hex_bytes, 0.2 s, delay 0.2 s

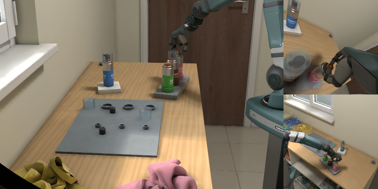R 165 466 1765, 0 100 0, -65 0 76, 8, tips 18 31 106, 18 62 108, 6 46 63. Base. Camera 1411, 0 35 94, 100 1 0

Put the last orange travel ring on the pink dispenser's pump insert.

800801836800800800FFF800800800800800800800800800800800800
